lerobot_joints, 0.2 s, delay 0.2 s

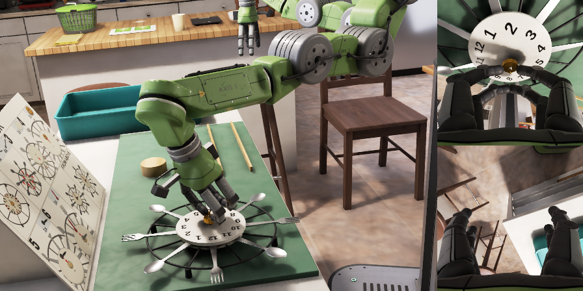R joints 32 18 68 31 107 162 -14, 516 -464 985, 0 0 -100, 0 100 0, 126, tips 18 -74 147, 18 74 147, -18 74 147, -18 -74 147. L joints 48 33 51 8 63 -150 152, 406 552 883, -24 -27 -93, 74 -67 1, 18, tips 19 17 131, 18 -18 131, -18 -6 131, -18 6 131. Torso joints 675. Base. Camera 170 1389 1362, 24 -90 -37, -97 -23 -8
{"right_j1.pos": 31.7, "right_j2.pos": 18.2, "right_j3.pos": 68.4, "right_j4.pos": 31.2, "right_j5.pos": 107.5, "right_j6.pos": 162.3, "right_j7.pos": -14.3, "right_grip.pos": 100, "right_thumb_x.pos": 18.4, "right_thumb_y.pos": -73.9, "right_thumb_z.pos": 146.7, "right_index_x.pos": 18.4, "right_index_y.pos": 73.7, "right_index_z.pos": 146.7, "right_middle_x.pos": -18.4, "right_middle_y.pos": 73.7, "right_middle_z.pos": 146.7, "right_ring_x.pos": -18.4, "right_ring_y.pos": -73.7, "right_ring_z.pos": 146.7, "left_j1.pos": 47.9, "left_j2.pos": 33.2, "left_j3.pos": 51.3, "left_j4.pos": 8.2, "left_j5.pos": 62.5, "left_j6.pos": -150.2, "left_j7.pos": 152.2, "left_grip.pos": 14, "left_thumb_x.pos": 18.8, "left_thumb_y.pos": 16.7, "left_thumb_z.pos": 131.3, "left_index_x.pos": 18.4, "left_index_y.pos": -17.6, "left_index_z.pos": 130.9, "left_middle_x.pos": -18.4, "left_middle_y.pos": -5.9, "left_middle_z.pos": 130.7, "left_ring_x.pos": -18.4, "left_ring_y.pos": 5.7, "left_ring_z.pos": 130.9, "t1.pos": 675.3, "forward.pos": 0.0, "left.pos": 0.0, "turn_left.pos": 0.0}

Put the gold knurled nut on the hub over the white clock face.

{"right_j1.pos": 31.7, "right_j2.pos": 18.2, "right_j3.pos": 68.4, "right_j4.pos": 31.2, "right_j5.pos": 107.5, "right_j6.pos": 162.2, "right_j7.pos": -14.3, "right_grip.pos": 100, "right_thumb_x.pos": 18.4, "right_thumb_y.pos": -73.8, "right_thumb_z.pos": 146.7, "right_index_x.pos": 18.4, "right_index_y.pos": 73.6, "right_index_z.pos": 146.7, "right_middle_x.pos": -18.4, "right_middle_y.pos": 73.6, "right_middle_z.pos": 146.7, "right_ring_x.pos": -18.4, "right_ring_y.pos": -73.6, "right_ring_z.pos": 146.7, "left_j1.pos": 47.8, "left_j2.pos": 33.1, "left_j3.pos": 51.1, "left_j4.pos": 8.4, "left_j5.pos": 62.2, "left_j6.pos": -149.8, "left_j7.pos": 151.9, "left_grip.pos": 3, "left_thumb_x.pos": 18.7, "left_thumb_y.pos": 12.1, "left_thumb_z.pos": 128.9, "left_index_x.pos": 19.4, "left_index_y.pos": -10.6, "left_index_z.pos": 128.0, "left_middle_x.pos": -18.4, "left_middle_y.pos": 0.5, "left_middle_z.pos": 127.1, "left_ring_x.pos": -18.4, "left_ring_y.pos": -0.4, "left_ring_z.pos": 127.8, "t1.pos": 675.3, "forward.pos": -0.2, "left.pos": 0.0, "turn_left.pos": 0.0}
